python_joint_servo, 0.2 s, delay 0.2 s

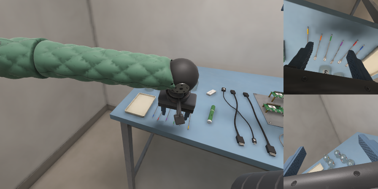R joints 116 130 -64 131 -65 50 6, 327 -657 389, 98 16 -7, 15 -97 -18, 110. L joints 104 -5 -88 118 81 -78 77, 409 -344 59, 25 -28 -93, 76 65 0, 70. Torso joints 470. Camera 133 -50 399, 73 -40 -55, -48 -88 0
right.servo_j([2.027, 2.264, -1.115, 2.278, -1.127, 0.867, 0.113])
right.gripper.move(0.110)
left.servo_j([1.820, -0.083, -1.543, 2.062, 1.410, -1.359, 1.337])
left.gripper.move(0.070)
torso.move(0.470)

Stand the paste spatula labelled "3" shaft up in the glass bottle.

left.servo_j([1.780, -0.103, -1.593, 2.038, 1.346, -1.327, 1.336])
left.gripper.move(0.024)
